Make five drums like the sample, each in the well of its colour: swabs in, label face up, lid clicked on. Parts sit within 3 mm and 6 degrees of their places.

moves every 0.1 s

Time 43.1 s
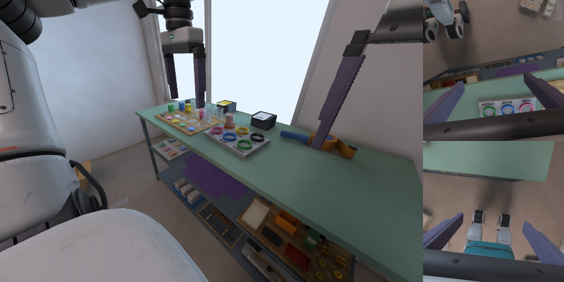C531 R551530283500600500568500426128e566478211 L480531360500600500433500574128e426485312

hold
R500498500 L500498500
R500492500e500492500 L500492500e500492500
R500485500e500483500 L500484500e500484500
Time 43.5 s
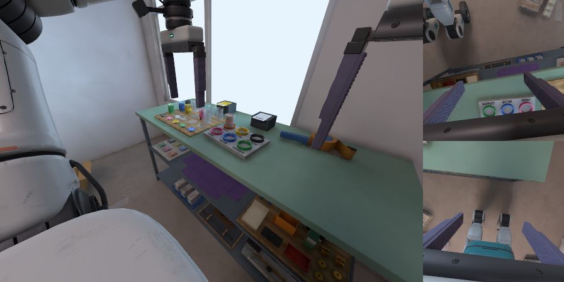C531 R551530283500600500568500426128e566479211 L480531360500600500433500574128e426486312

R500478500e500479500 L500478500e500479500
R500474500e499479501 L500474500e502478499
R500476500e499479501 L500477500e501478499
R500479500e500479500 L500479500e500479500
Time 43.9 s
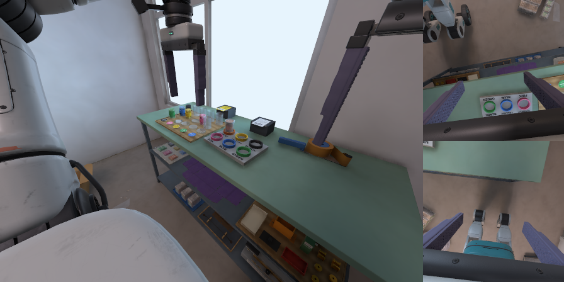C531 R551528283500600500568500426128e566479211 L480530360500600500433500574128e426485312

R500479500e500479500 L500479500e500479500
R500479500e500479500 L500479500e500479500
R500480500e500479500 L500480500e500480500
R500480500e500480500 L500480500e500480500
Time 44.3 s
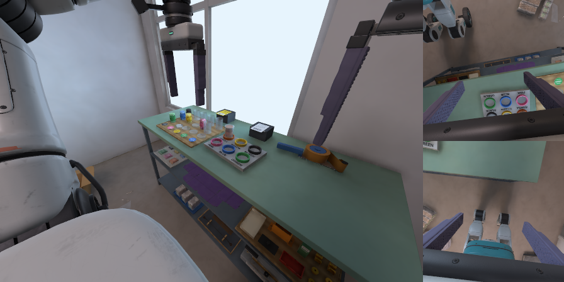C531 R551528283500600500568500426128e566479211 L480530360500600500433500574128e426485312

R500482500e501480500 L500482500e499481500
R500486500e502480499 L500486500e497481501
R500493500e502487499 L500493500e498488501
hold
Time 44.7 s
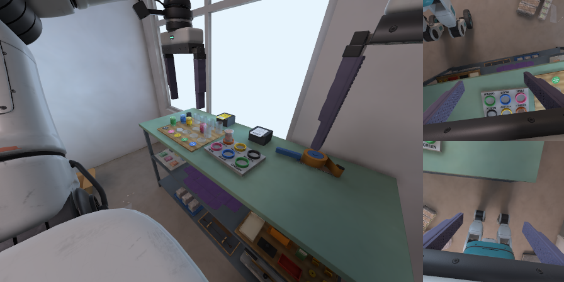C531 R551531283500600500568500426128e566478211 L480532360500600500433500574128e426485313

hold
hold
hold
hold
B500500503
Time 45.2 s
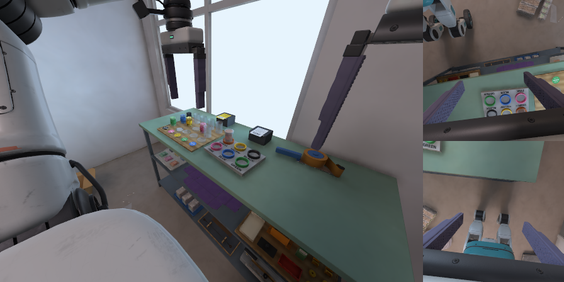C531 R551530283500600500568500426128e566478211 L480531360500600500433500574128e426485312

B500500510
B500500519
B500500528
R499500501 L499500500 B500500536
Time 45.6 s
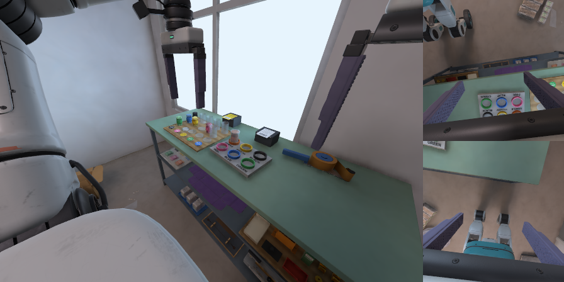C531 R551530283500600500568500426128e566478211 L480531360500600500433500574128e426485312

B500500544
L499500500 B500500551
L499500500 B500500558
L499500500 B500500564
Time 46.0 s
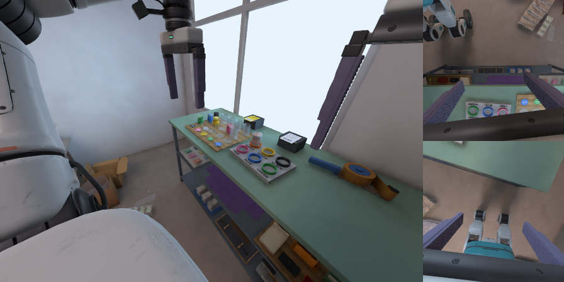C531 R551530283500600500568500426128e566478211 L480531360500600500433500574128e425485312

B500500568
B500500572
B500500576
L499499500 B500500580
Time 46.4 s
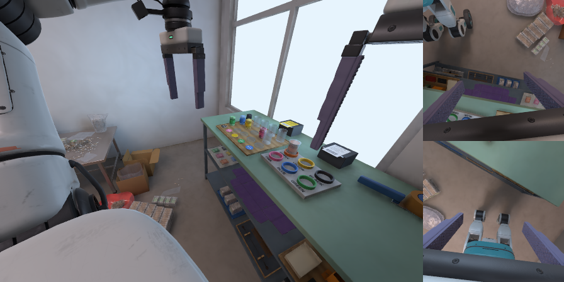C531 R551530283500600500568500426128e566478211 L480532360500600500433500574128e425485312

R499500500 B500500581
B500500581
B500500581
B500500580
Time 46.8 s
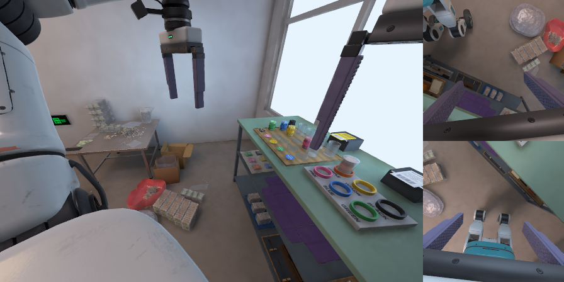C531 R551530283500600500568500426128e566478211 L479531360500600500433500574128e425485312

B500500578
B500500575
B500500571
B500500567
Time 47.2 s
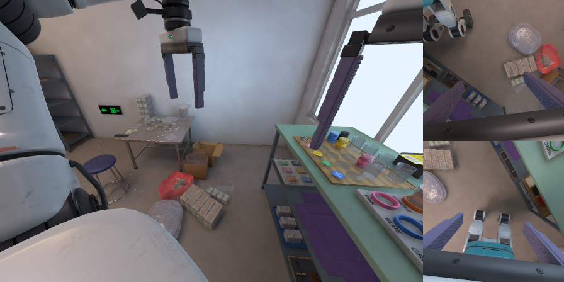C531 R551530283500600500568500426128e566478211 L479531360500600500433500574128e425485312

B500500561
L501500500 B500500555
B500500548
R501500500 B500500540
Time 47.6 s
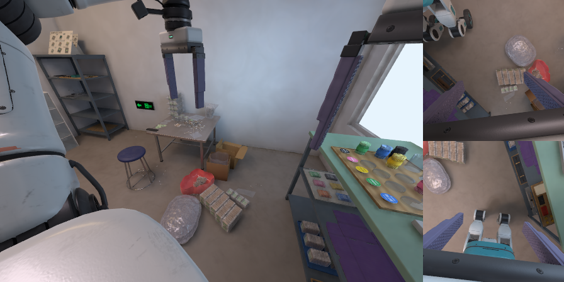C531 R551530283500600500568500426128e566478211 L480531360500600500433500574128e425485312

B500500532
L501500500 B500500524
B500500516
R501500499 L502500500 B500500507
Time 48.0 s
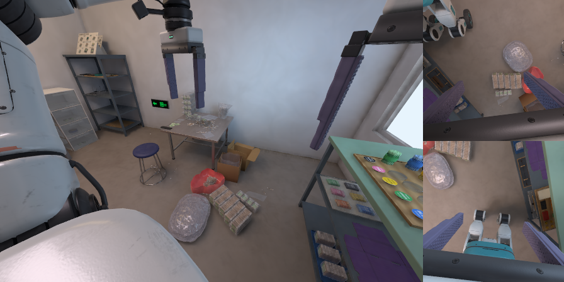C531 R551530283500600500568500426128e566478211 L480531360500600500433500574128e425485312

B503500501
B510500499
B520500500
B529500501
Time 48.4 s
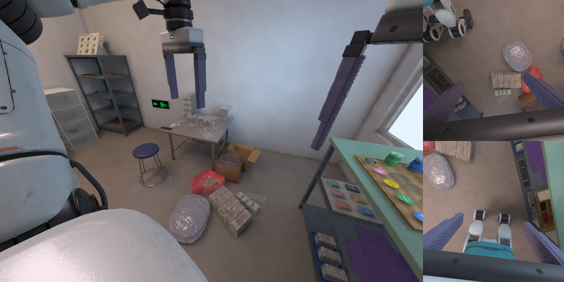C531 R551530283500600500568500426128e567478211 L480531360500600500433500574128e426485313

L501501501 B537500501
B543500500
B550500500
B556500500
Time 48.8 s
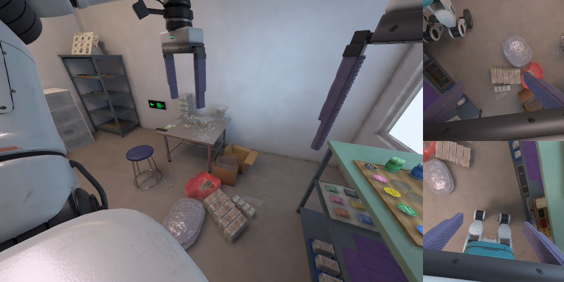C531 R551530283500600500568500426128e567478211 L480531360500600500433500574128e426485313

B561500500
B564500500
B567500501
B569500501
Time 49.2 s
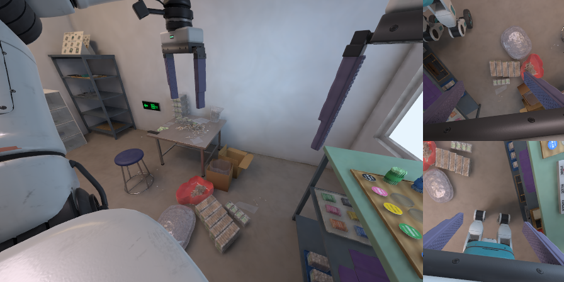C531 R551530283500600500568500426128e567478211 L480531360500600500433500574128e426485312

B569500500
B568500500
B567500500
B564500500
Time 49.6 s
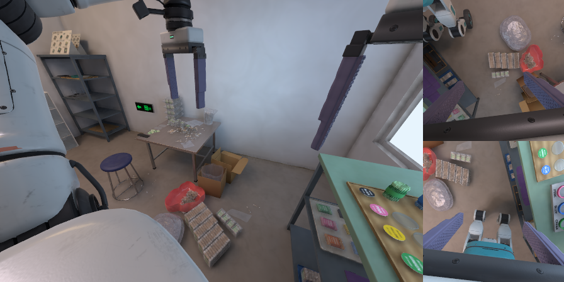C531 R551530283500600500568500426128e566478211 L480531360500600500433500574128e426485312

B560500500
B555500501
B549500501
B542500500
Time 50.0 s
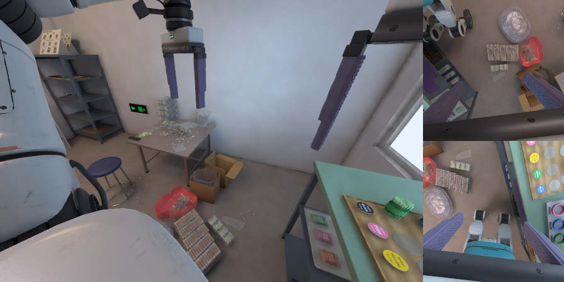C531 R551530283500600500568500426128e566478211 L480531360500600500433500574128e425485312

B534500500
B526500500
B518500500
B510500500
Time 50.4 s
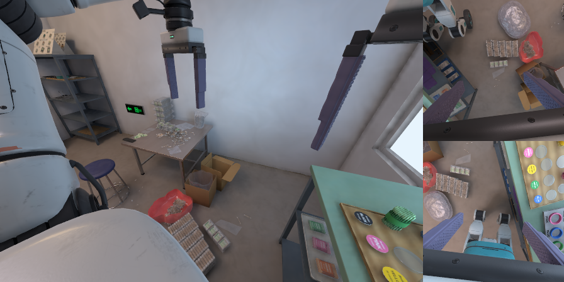C531 R551530283500600500568500426128e566478211 L480531360500600500433500574128e426485312

B503500498
B500500493
B499500485
B500500477
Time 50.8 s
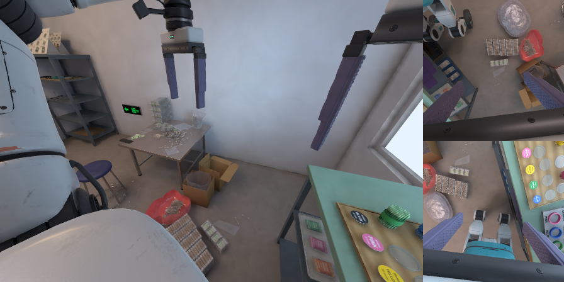C531 R551530283500600500568500426128e567478211 L480531360500600500433500574128e426485312

R501500500 B501500469
L501500500 B501500462
B500500455
B500500449
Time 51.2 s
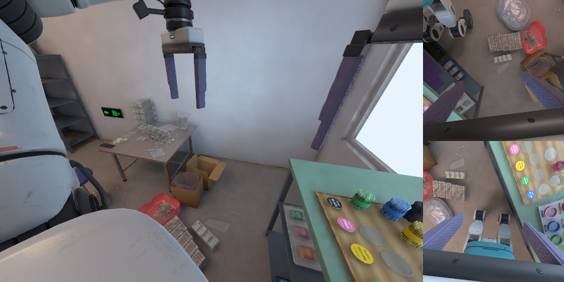C531 R551530283500600500568500426128e566478211 L480531360500600500433500574128e426485312

R501500499 B500500442
L501500500 B500500437
B500500432
B500500428
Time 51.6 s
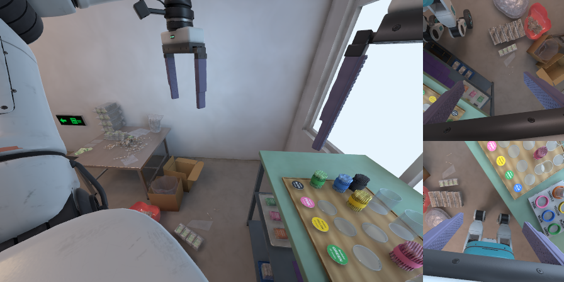C531 R552530283500600500568500426128e567478210 L480531360500600500433500574128e426485312

B500500424
B500500422
L501500500 B500500420
B500500418
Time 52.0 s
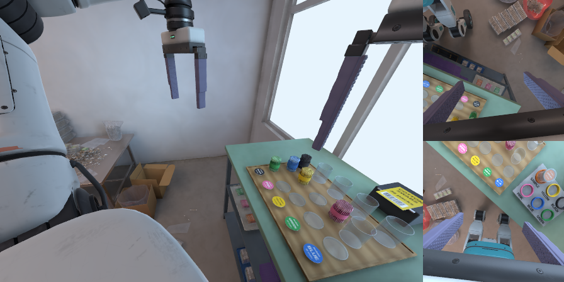C531 R552530283500600500568500426128e567478210 L481531360500600500433500574128e426485312

B500500417
B500500418
B500500419
B500500421
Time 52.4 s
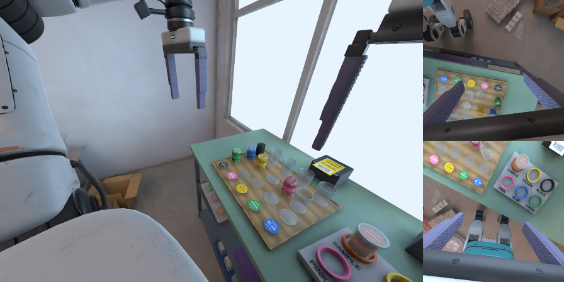C531 R552530283500600500568500426128e567478210 L481531360500600500433500574128e426485313

B500500423
B500500427
B500500431
L499500500 B500500435
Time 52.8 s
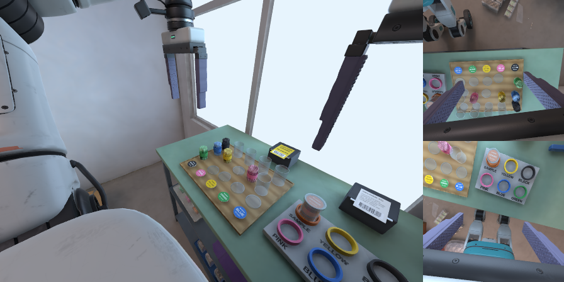C531 R552530283500600500568500426128e567478210 L481531360500600500433500574128e426485313

B500500440
B500500446
B500500453
L499500500 B500500460
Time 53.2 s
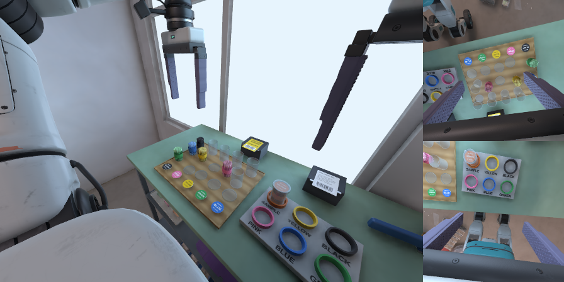C531 R552530283500600500568500426128e567478210 L480531360500600500433500574128e426485313

R499500500 B500500467
B500500474
B500500481
L499500500 B500500489
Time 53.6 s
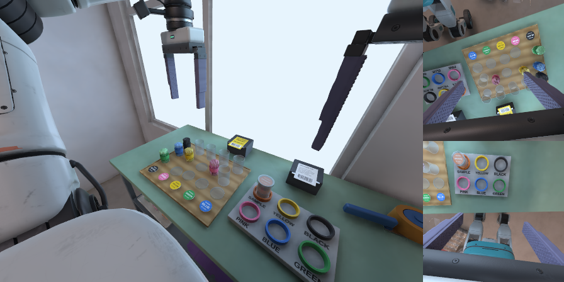C531 R551530283500600500568500426128e567478211 L480531360500600500433500574128e426485312

R499500501
hold
hold
L500500500
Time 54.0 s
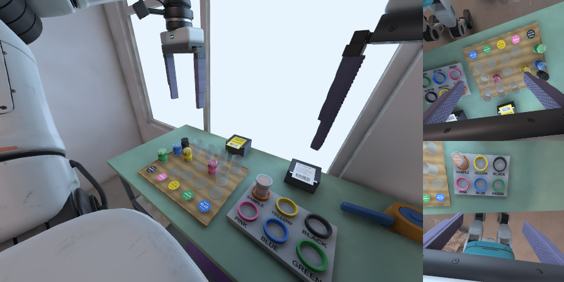C531 R551530283500600500568500426128e566478211 L480531360500600500433500574128e426485312

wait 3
L500500501
L500501503501500500500
L501503506502501500500
L501505509503502500500
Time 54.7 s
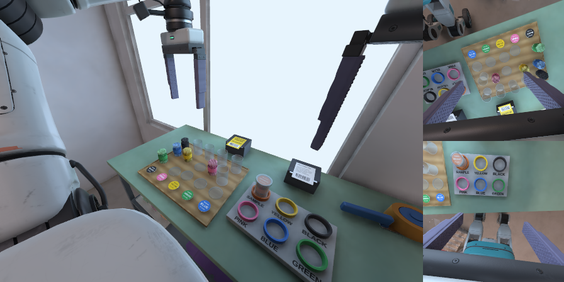C531 R551530283500600500568500426128e566478211 L480532361500600502433499574128e426485313

L501507513505503499500
L501508517506503499500e495507506
L502509520507504499500e496509508
L503510524508505499500e496509508
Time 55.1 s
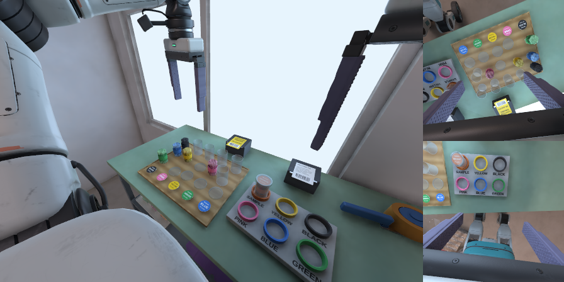C531 R551530283500600500568500426128e567478211 L481535368501600510437493577128e424488315

L504510527510506499500e495509508
L505511529511507499500e494510508
L506511531512508499500e494513509
L507510534514509499500e493515509
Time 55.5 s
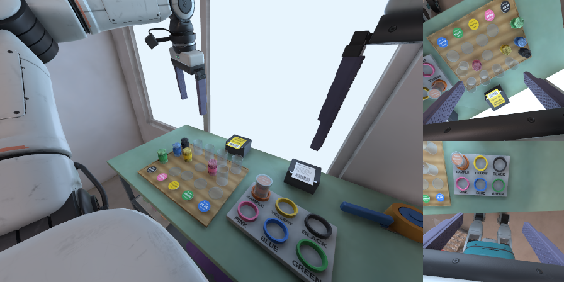C531 R551530283500600500568500426128e566478211 L483540381505597525445482581128e422492319

L509508537516511498500e492516510
L511506538517512498500e491517510
L513504538518513499500e492518510
L515501537519513499500e491520510
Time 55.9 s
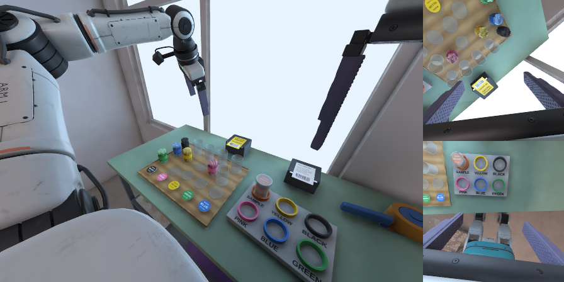C531 R551530283500600500568500426128e566478211 L488543397513588547459462583128e419499323

L518497536521515499500e490522510
L520493535523516499500e489524509
L523489532524517499500e490526509
L525484527525518499500e490527508
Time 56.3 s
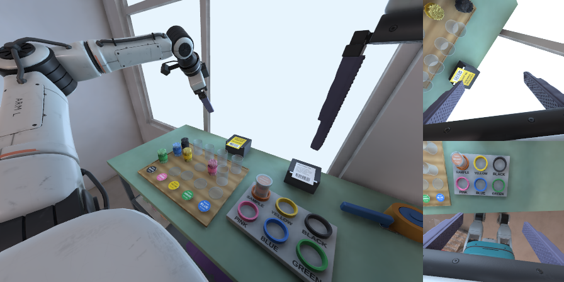C531 R551530283500600500568500426128e566478211 L497540412528568568478436573128e415509328

L525480522527518499500e489528507
L525477516528517500500e489529506
L525475510528516500500e491529505
L525475503528516500500
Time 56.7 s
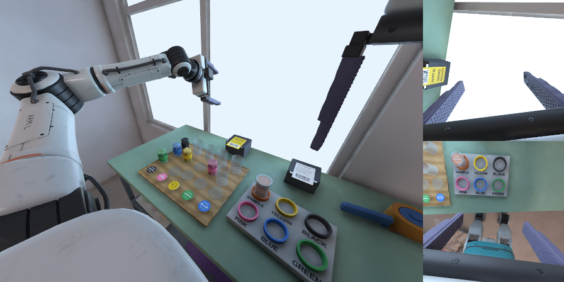C531 R551530283500600500568500426128e567478211 L508531420547537580494411545128e411521330

L525474494529517500500
L523473487529516499500
L515471487528514497500
L505470493523512494500e491523497
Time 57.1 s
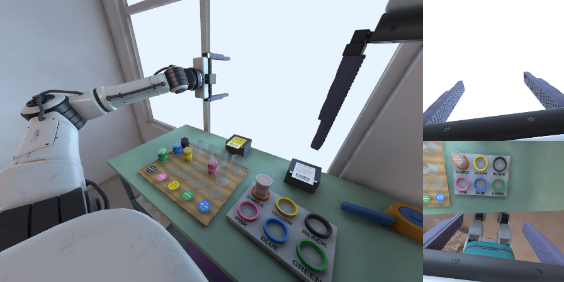C531 R551530283500600500568500426128e566478211 L517518415566502575498400504128e408533331

L498471497518511493500e494515497
L497473495515511494500e496512498
L499480492512511496500e497513499
L502486488511511497500e499512501
